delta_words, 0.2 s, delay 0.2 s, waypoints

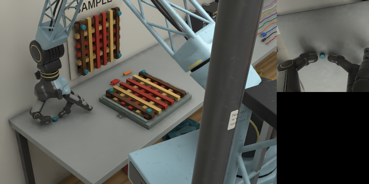R -277 827 1046, -1 100 0, 79 1 61, 27, tips 0 -26 158, 30 124 157, 0 24 160, -30 125 157. Camera 1676, 1 56 83, 100 -2 0

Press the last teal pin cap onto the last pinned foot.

R left 1 up 1 tipright 1 close 12t500506500i500500500m500493500r500500500
